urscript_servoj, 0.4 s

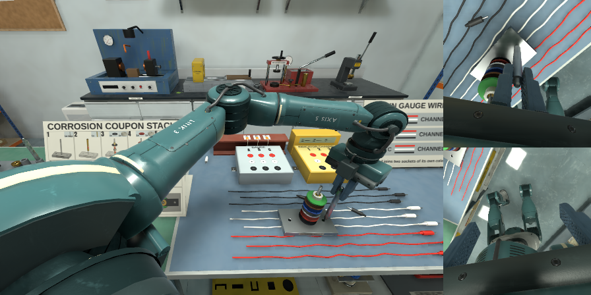R joints 132 30 -81 93 -48 115 -104, 335 -111 449, 0 0 -100, 0 -100 0, 110. L joints 96 16 -97 71 -83 88 38, 540 63 140, -1 1 -100, -28 -96 -1, 13. Torso joints 395. Base. Head 44 34. Camera 93 61 501, 60 57 -56, 69 -72 0
servoj([2.3122, 0.5191, -1.4173, 1.6184, -0.8403, 1.9990, -1.8234]) # right
rq_move(0) # right
servoj([1.6790, 0.2737, -1.6894, 1.2383, -1.4429, 1.5341, 0.6687]) # left
rq_move(225) # left
set_torso([0.395])
set_base([0.000, 0.000, 0.0000])
set_head([0.7665, 0.5950])

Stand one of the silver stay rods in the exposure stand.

servoj([1.6733, 0.2916, -1.6933, 1.2741, -1.4486, 1.5249, 0.6855]) # left
rq_move(238) # left
